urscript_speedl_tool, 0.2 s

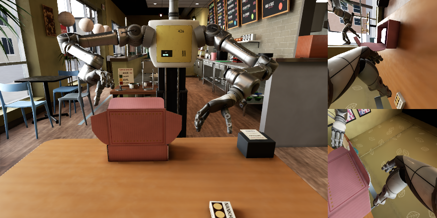R -234 164 776, 22 62 -76, 59 -70 -40, 99, tips 9 -6 134, 25 108 136, 7 109 135, -12 109 131. L 188 287 717, -23 70 -67, 95 0 -33, 98, tips 9 6 134, 25 -109 135, 7 -108 136, -11 -109 131. Base. Camera 1193, 0 28 96, 100 0 0

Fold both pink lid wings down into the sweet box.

speedl(in_tool([-0.121, -0.004, 0.069, 0.10, 0.20, -0.67]), a=5) # right
rq_move(12) # right
set_thumb([0.000, 0.000, 0.000]) # right
set_index([0.000, 0.000, 0.000]) # right
set_middle([0.000, 0.000, 0.000]) # right
set_ring([0.000, 0.000, 0.000]) # right
speedl(in_tool([0.000, 0.000, 0.000, 0.00, 0.00, 0.00]), a=5) # left
rq_move(13) # left
set_thumb([0.000, 0.000, 0.000]) # left
set_index([0.000, 0.000, 0.000]) # left
set_middle([0.000, 0.000, 0.000]) # left
set_ring([0.000, 0.000, 0.000]) # left
set_base([0.000, 0.000, 0.00])
